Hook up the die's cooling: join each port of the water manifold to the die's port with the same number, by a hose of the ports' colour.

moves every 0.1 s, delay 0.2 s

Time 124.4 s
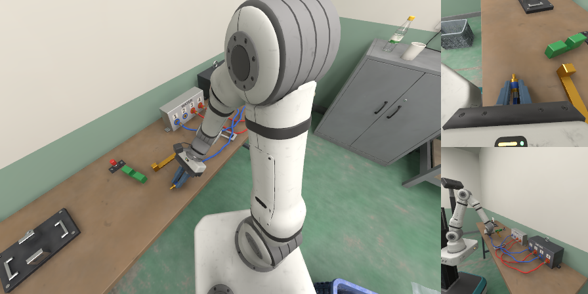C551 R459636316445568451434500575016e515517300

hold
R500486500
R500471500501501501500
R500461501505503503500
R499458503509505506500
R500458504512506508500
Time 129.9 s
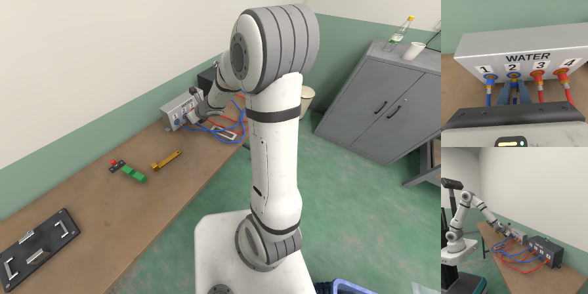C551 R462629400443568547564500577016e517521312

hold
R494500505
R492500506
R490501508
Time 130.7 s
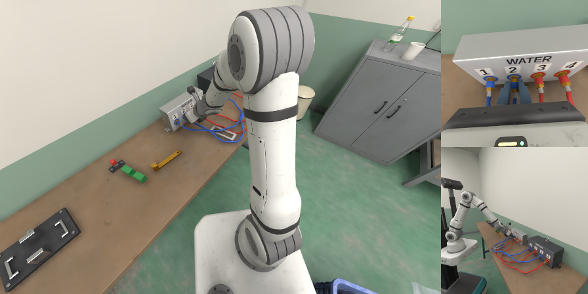C551 R461629402444569546563500577017e515522314

hold
hold
R489501509
R490501508501500502500
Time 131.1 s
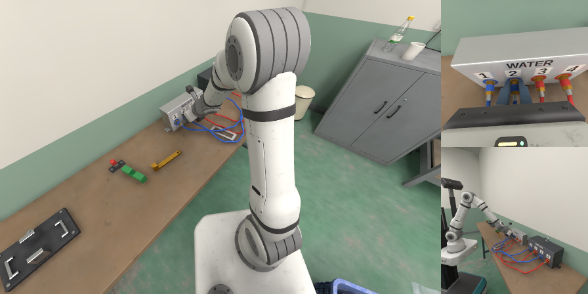C551 R459629403444569546564500577017e515522314

R493501506
R496501503
R500501501
R502500499
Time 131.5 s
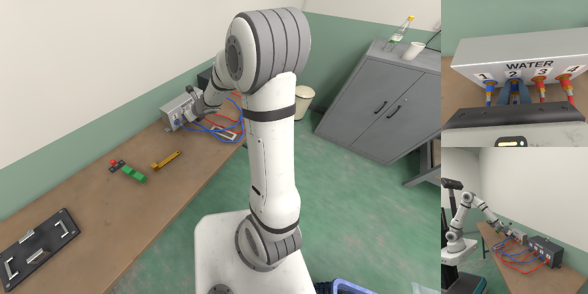C551 R460629402444568547564500577017e515522314

R503500498
hold
hold
R503500498500500500520
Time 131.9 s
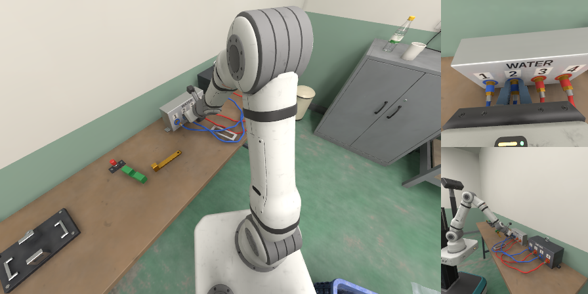C551 R460629402443567547564500577017e516522313

R502500499
hold
hold
hold
hold
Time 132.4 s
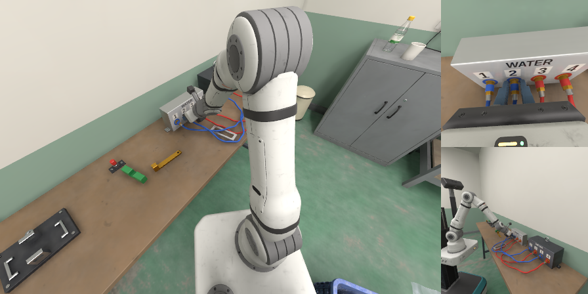C551 R461629402443567547564500577033e516522313

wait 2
R502500498
R504500496500500500463
R504500497
hold
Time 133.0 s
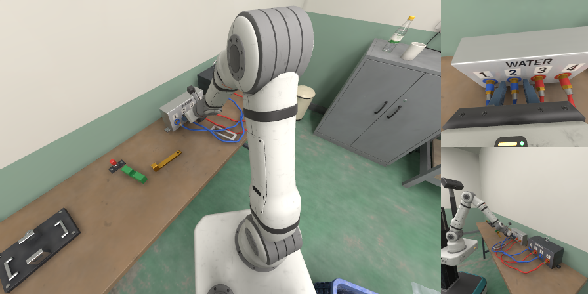C551 R461629401443567547564500577037e516521313

hold
hold
hold
hold
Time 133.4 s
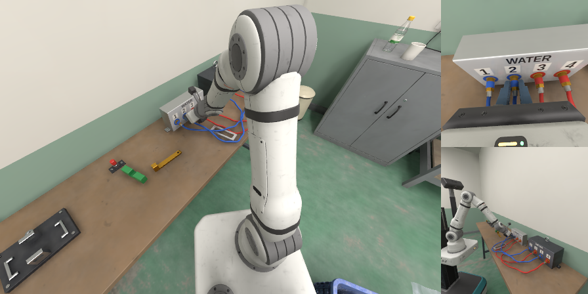C551 R462629401443567547564500577017e517521312

hold
R496500503
R493500505
R490500508
R487500510
R486500511
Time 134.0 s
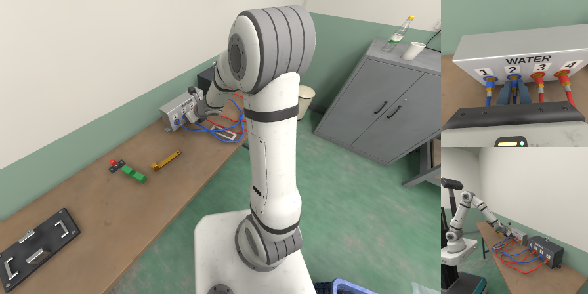C551 R461629401444568547564500577016e516521313

hold
hold
hold
R492500507
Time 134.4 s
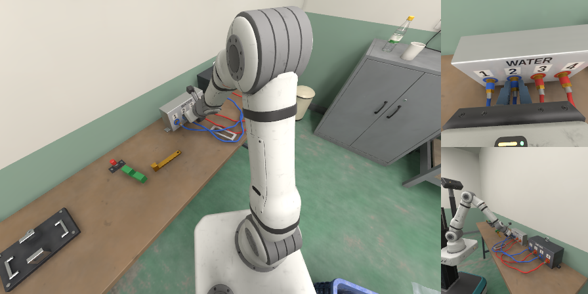C551 R460629402444569546564500577016e515522314

R495500504
R498500501
R501500499
R502500499
hold
